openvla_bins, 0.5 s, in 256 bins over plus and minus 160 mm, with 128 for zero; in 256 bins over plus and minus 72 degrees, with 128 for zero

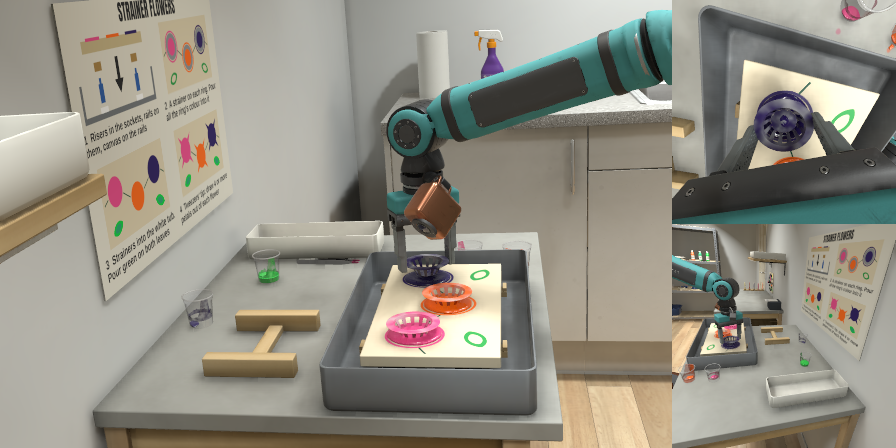R 151 61 1363, 8 96 28, 96 -15 23, 74. Camera 550, -8 -95 -29

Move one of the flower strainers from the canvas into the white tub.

120 112 135 128 131 129 158
